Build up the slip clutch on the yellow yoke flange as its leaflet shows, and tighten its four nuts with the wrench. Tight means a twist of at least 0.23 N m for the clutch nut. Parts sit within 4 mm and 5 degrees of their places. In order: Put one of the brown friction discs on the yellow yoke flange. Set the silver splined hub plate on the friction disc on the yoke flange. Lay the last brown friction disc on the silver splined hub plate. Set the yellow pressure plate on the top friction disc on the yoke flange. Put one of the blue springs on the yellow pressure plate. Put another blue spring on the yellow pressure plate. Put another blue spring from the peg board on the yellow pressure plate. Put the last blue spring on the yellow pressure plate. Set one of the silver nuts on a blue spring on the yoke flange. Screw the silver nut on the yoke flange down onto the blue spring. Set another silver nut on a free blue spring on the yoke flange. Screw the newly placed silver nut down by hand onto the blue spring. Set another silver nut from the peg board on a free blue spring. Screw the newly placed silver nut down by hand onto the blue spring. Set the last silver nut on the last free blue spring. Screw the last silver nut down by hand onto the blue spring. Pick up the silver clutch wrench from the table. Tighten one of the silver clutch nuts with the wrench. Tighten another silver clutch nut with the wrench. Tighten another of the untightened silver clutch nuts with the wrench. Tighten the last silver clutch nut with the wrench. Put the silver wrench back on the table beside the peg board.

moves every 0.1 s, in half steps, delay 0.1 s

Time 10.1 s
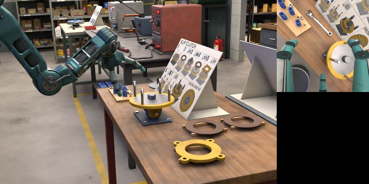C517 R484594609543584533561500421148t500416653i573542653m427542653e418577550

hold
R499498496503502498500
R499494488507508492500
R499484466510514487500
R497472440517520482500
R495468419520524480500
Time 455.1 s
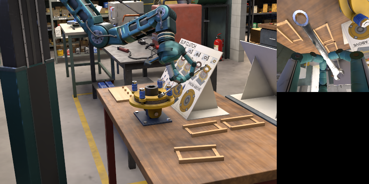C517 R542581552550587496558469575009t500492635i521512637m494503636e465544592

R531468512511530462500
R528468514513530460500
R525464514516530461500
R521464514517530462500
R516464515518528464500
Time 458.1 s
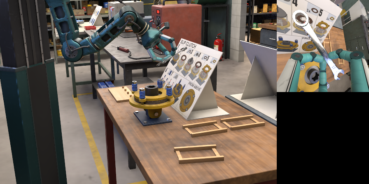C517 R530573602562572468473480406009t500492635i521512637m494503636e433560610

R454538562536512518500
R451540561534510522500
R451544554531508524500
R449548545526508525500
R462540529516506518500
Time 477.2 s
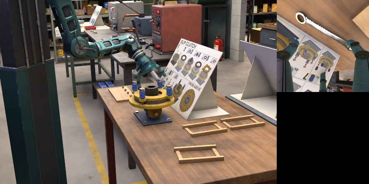C517 R519613657546586522464496593148t500418653i572542653m428541653e433560623

R523470510543540478500t500497499
R522468509546542485500t500499500
R519468508550542493500
R515466506551542502500
R511464504549542509500
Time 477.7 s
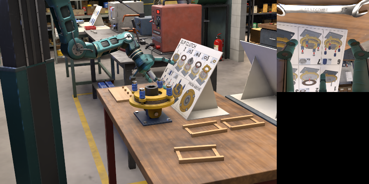C517 R525604660569566531499459591148t500416653i573542653m427542653e430561621

R504464502548542517500
R497466500548540521500
R491468494545540524500
R484470492543540528500
R477474490543542528500
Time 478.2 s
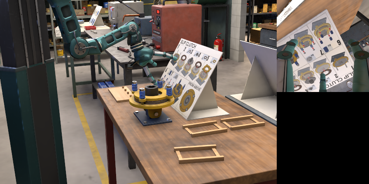C517 R524595660571564531540428557148t500416653i573542653m427542653e433560621

R472478486544542525500
R468482484544540522500
R466486485546540518500
R468496487548540511500
R473504488546536505500
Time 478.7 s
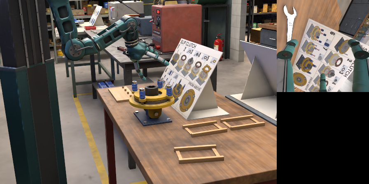C517 R516590656570564531567426503148t500416653i573542653m427542653e431561617

R483508490536526501500
R492508496523514500500
R499506498510506500500
R501504502
hold
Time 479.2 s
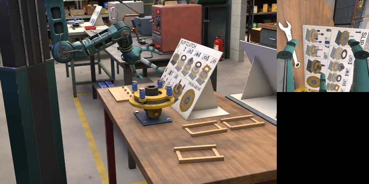C517 R513591654575558533566430474148t500416653i573542653m427542653e420562613

hold
hold
hold
hold
hold
hold
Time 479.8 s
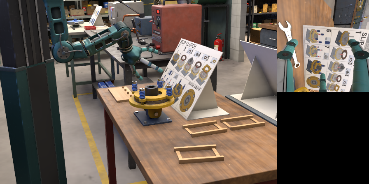C517 R513591655575558533566429474148t500416653i573542653m427542653e420562613

hold
hold
hold
hold
hold
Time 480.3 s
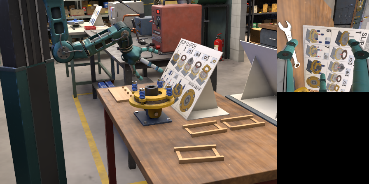C517 R513591655575558533566429474148t500416653i573542653m427542653e420562613

done
